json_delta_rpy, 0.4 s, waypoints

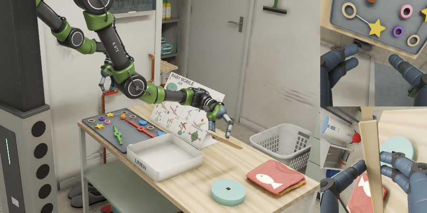R 420 -607 225, -50 -63 -59, -25 76 -60, 16, tips 0 -18 145, 12 16 146, -12 16 146. L 600 220 164, 0 0 -100, -100 0 0, 45, tips 0 32 145, 12 -30 146, -12 -30 146. Base. Camera -867 -1222 964, 74 54 -40, 60 -80 3

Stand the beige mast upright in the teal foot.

{"right": {"position": {"x": -30.5, "y": -39.7, "z": -1.8}, "rotation": {"roll": -1.0, "pitch": 26.4, "yaw": 19.4}, "grip": 0.01, "thumb": {"thumb_x": 0.0, "thumb_y": 16.7, "thumb_z": -6.5}, "index": {"index_x": 0.0, "index_y": -16.4, "index_z": -6.8}, "middle": {"middle_x": 0.0, "middle_y": -17.4, "middle_z": -7.6}}, "left": {"position": {"x": 0.1, "y": 0.7, "z": -0.1}, "rotation": {"roll": 0.0, "pitch": -0.1, "yaw": 0.0}, "thumb": {"thumb_x": 0.0, "thumb_y": 0.2, "thumb_z": -0.4}, "index": {"index_x": 0.0, "index_y": -0.4, "index_z": 0.1}, "middle": {"middle_x": 0.0, "middle_y": -0.4, "middle_z": 0.1}}, "base": {"forward": 0.2, "left": 0.7, "turn_left": 0.0}}
